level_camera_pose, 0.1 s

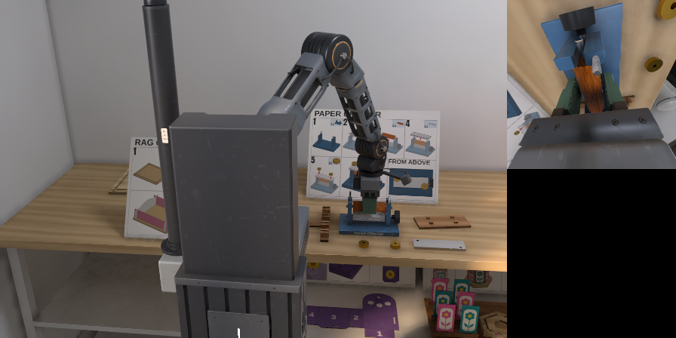R 307 728 1482, -1 100 0, -17 0 -99, 40. Base. Camera 799, -2 37 93, 100 4 0
R577682620499600500483500401040 B500500500

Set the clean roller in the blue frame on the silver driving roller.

R577682620500600500483500401046
